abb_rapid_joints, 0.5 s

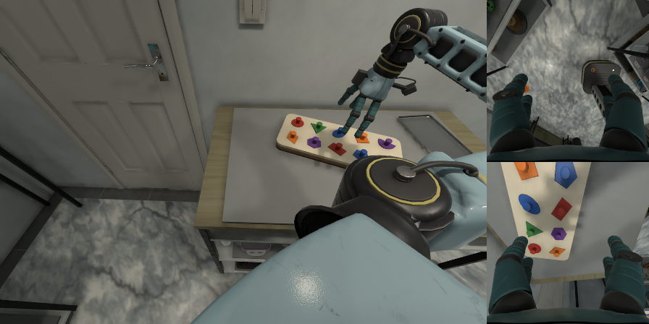R joints 81 128 -74 106 -74 91 35, 228 -585 199, 15 9 -99, -56 83 -1, 112, tips 19 -66 131, 19 66 131, -19 66 131, -19 -66 131. L joints 155 86 -135 109 -80 108 -67, 382 421 246, 0 0 -100, 0 -100 0, 112, tips 19 66 131, 19 -66 131, -19 -66 131, -19 66 131. Torso joints 676. Base. Head -43 51. Camera 107 -52 550, 46 -43 -78, -68 -73 0
T_ROB_R: MoveAbsJ [80.8,128.4,-73.8,105.7,-74.2,90.8,34.8], vmax, fine, tool0;
T_ROB_R: g_MoveTo 111.7;
T_ROB_R: Set_thumb [18.7,-66.0,131.4];
T_ROB_R: Set_index [18.6,65.9,131.2];
T_ROB_R: Set_middle [-18.6,65.6,131.2];
T_ROB_R: Set_ring [-18.6,-65.6,131.2];
T_ROB_L: MoveAbsJ [155.4,86.1,-135.4,109.1,-79.7,107.6,-67.0], vmax, fine, tool0;
T_ROB_L: g_MoveTo 111.7;
T_ROB_L: Set_thumb [18.6,66.1,131.0];
T_ROB_L: Set_index [18.6,-66.0,131.1];
T_ROB_L: Set_middle [-18.6,-66.0,131.1];
T_ROB_L: Set_ring [-18.6,66.1,131.0];
Set_torso [675.9];
Set_base [0.0,0.0,0.0];
Set_head [-43.1,51.1];

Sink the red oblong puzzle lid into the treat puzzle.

T_ROB_R: MoveAbsJ [81.4,132.1,-71.7,111.8,-72.3,92.5,37.8], vmax, fine, tool0;
T_ROB_R: Set_thumb [18.7,-65.9,131.4];
T_ROB_R: Set_index [18.6,66.2,131.2];
T_ROB_R: Set_middle [-18.6,66.1,131.1];
T_ROB_R: Set_ring [-18.6,-66.0,131.2];
Set_base [-0.2,-0.1,0.0];
